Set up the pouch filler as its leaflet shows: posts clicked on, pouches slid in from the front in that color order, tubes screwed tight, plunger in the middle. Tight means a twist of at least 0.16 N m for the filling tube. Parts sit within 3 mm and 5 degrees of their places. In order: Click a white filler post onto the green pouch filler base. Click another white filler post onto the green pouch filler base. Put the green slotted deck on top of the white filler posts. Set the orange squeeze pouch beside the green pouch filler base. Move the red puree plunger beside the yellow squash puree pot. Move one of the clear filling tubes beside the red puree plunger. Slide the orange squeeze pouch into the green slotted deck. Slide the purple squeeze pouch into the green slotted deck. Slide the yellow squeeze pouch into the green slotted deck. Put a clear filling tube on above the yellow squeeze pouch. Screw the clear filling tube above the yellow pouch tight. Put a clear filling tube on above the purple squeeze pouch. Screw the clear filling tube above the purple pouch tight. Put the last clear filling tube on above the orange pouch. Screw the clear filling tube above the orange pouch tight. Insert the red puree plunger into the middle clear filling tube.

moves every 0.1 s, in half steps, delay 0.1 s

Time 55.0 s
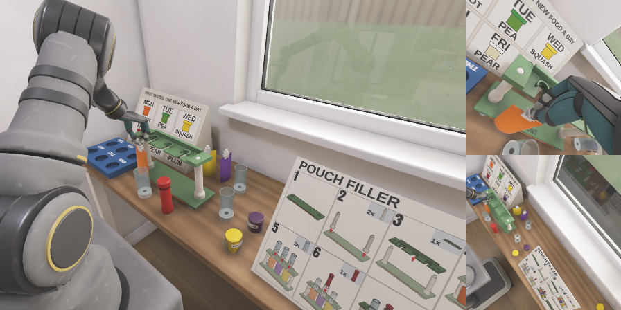C530 R424584422499600499575502566002t514533605i518547606m504546606e444503342

R516494518
R512496513
R511498512
R511498512t500507498
R512498513
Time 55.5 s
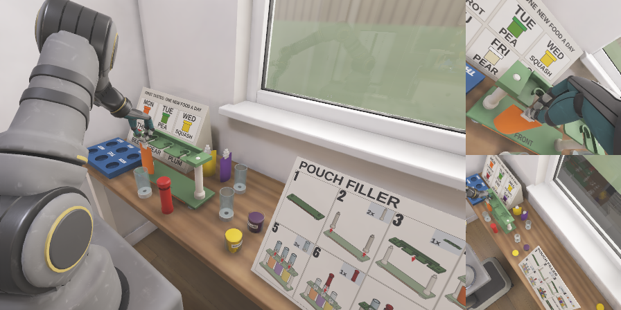C530 R427583425501600500572500569002t514532605i518547606m504546606e445504343

R515500516
R517500520503500500500
R518502521504500499500
R518502521505500496500
R521502522505500496500i500498500m500498499
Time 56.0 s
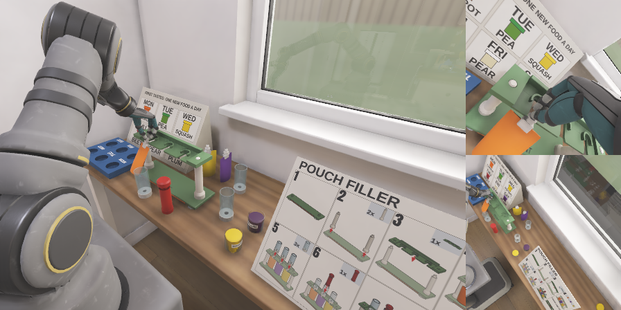C530 R430583429501600502572498569000t514533605i518543604m504546605e446505344

R519502518i500499500m500499499
R518504517503500498500t500507498
R515504516503500498500i500498499m500499500
R510502510t500505498
hold
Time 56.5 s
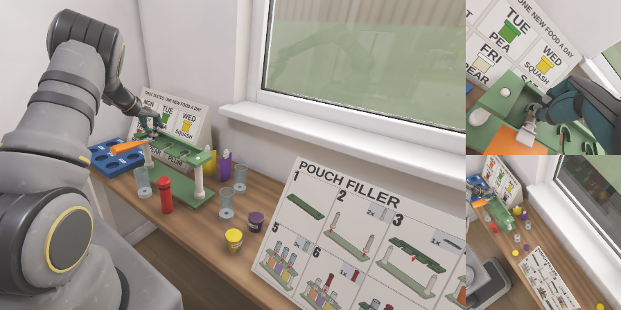C530 R433584433503600504572495569000t513536604i518544605m504544605e446507345

hold
hold
Rt500503499m500501500
hold
hold
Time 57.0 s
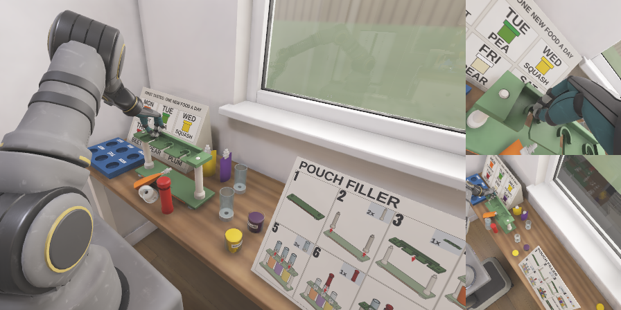C530 R433584433503600504572495569000t513536604i518544605m504544605e446507345

hold
hold
hold
hold
R502470499i499498499
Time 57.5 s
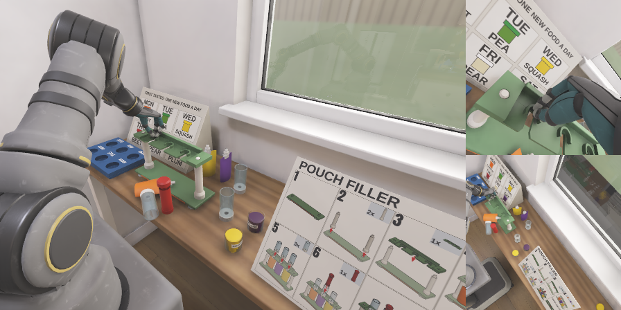C530 R433584433503600504572495569000t513536604i518544605m504545605e446507345

R503440500500502500500t500496501i500504501m500506501
R503412500498508501500t500482502i501518502m499518502
R502406499498514501500t500474501i501524501m500526501
R502430499t500475499i500521499
R500460497i499514499m500512499
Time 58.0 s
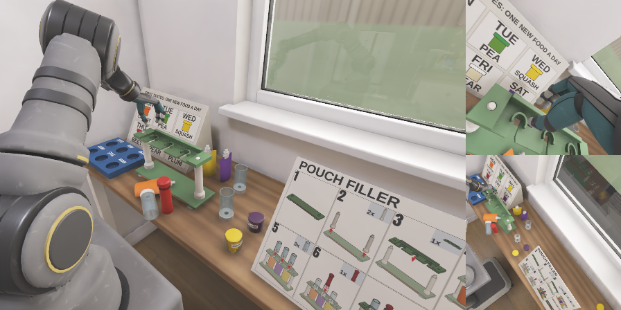C530 R433569433503600503576496565041t513514605i519566606m504568606e445504343

Rt500492499i499507499m500505499
R502496499498502501500
hold
hold
hold
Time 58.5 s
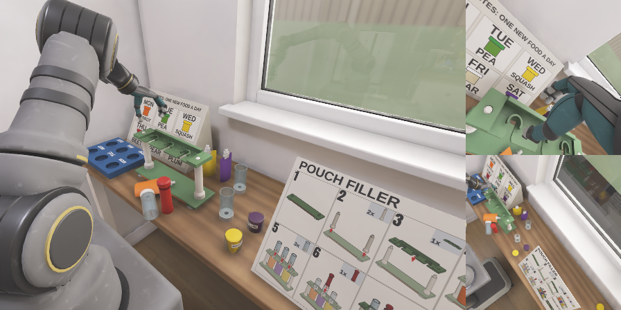C530 R433567433502600502577497564055t513505604i518573605m503573605e445504343

B499497500
B497488500
B494475500
B492462499
B489452499
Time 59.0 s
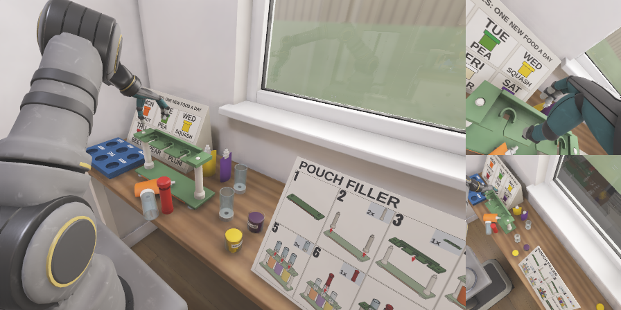C530 R439567425502600502577497564055t513505604i518573605m503573605e452503335

B487444499
B486440499
R502498499 B487440499
B487443499
B488448499
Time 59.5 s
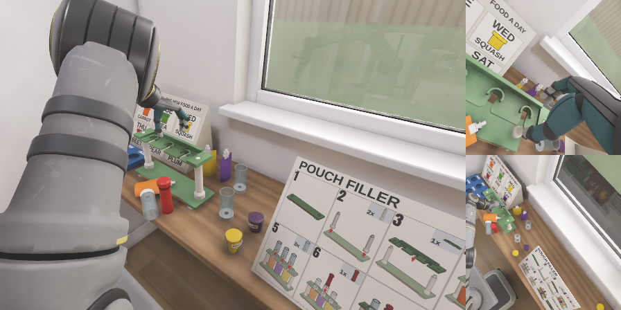C530 R460567401502600502577497564055t513505604i518573605m503573605e472504311

B490457500
B493468500
B496481500
hold
hold
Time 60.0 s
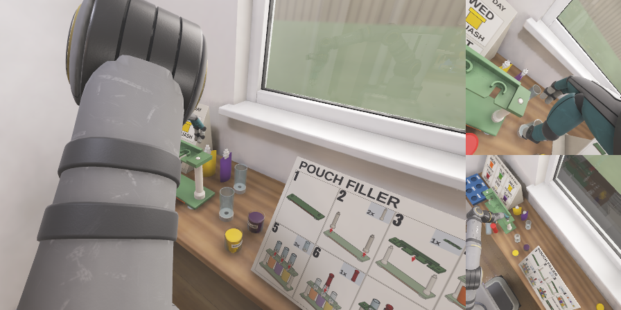C530 R470567389502600503577497564055t513505604i518573605m503573605e482504299

hold
hold
hold
hold
R475528494498510501500
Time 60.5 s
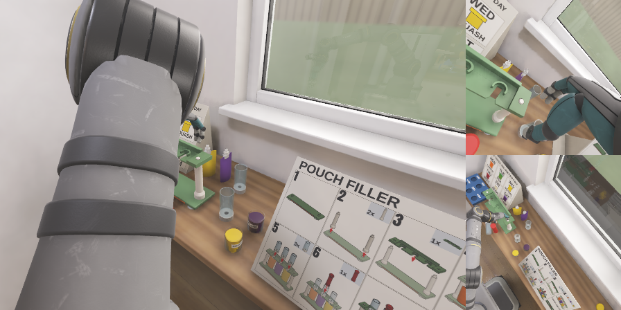C530 R470567389502600502577497564055t513505604i518573605m503573605e482504299

R447558490500518503500
R425582487498526504500
R421590485498526504500
R432590487497524502500
R446586488498518501500
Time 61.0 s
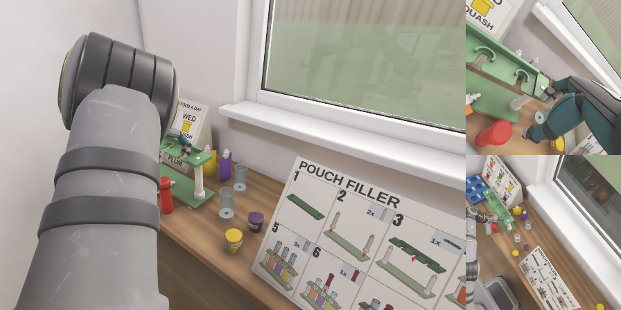C530 R457582387500600501586499551055t513505604i518573605m503573605e472514305

R467560493498512501500
hold
hold
hold
R502500499
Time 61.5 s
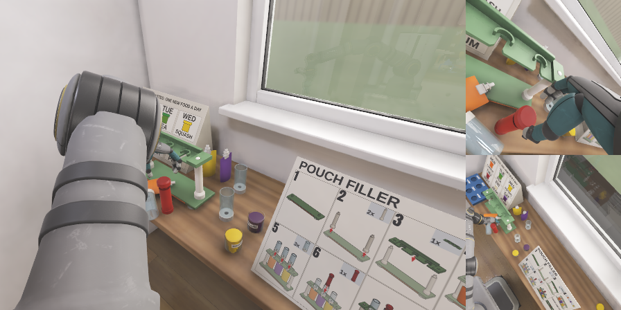C530 R452590386500600500589500546055t513505604i518573605m503573605e469520307

hold
R502510499
R502530499
R502544499
R502544499
R502534499
hold
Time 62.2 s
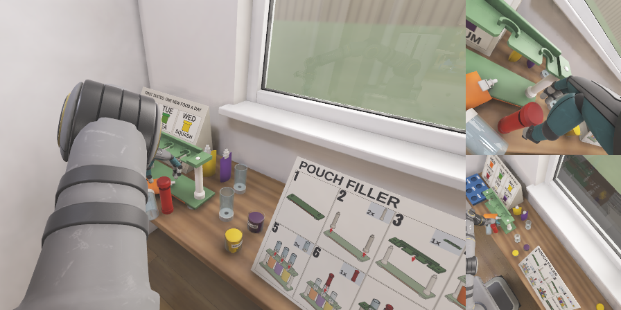C530 R452597386500600500589500546055t513505604i518573605m503573605e468523308

hold
hold
hold
Rt500504500i500497500m500497500
Rt500506500i500495500m500495500
R501498502t500506500i500495500m500495500
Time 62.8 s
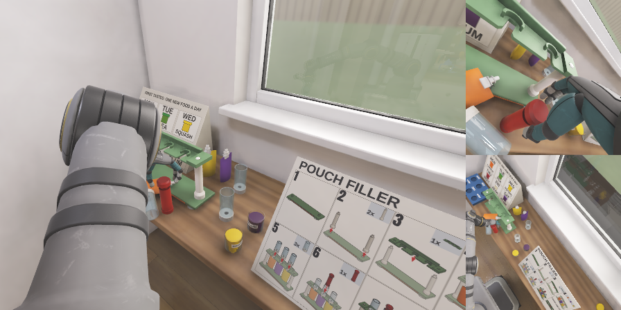C530 R452598386500600500589500546050t513508604i518570605m504571605e468523308

Rt500505500i500495500m500495500
Rt500504500i500495500m500495500
Rt500504500i500495500m500495500
R502500499t500504500i500495500m500495500
Rt500504500i500495500m500495500
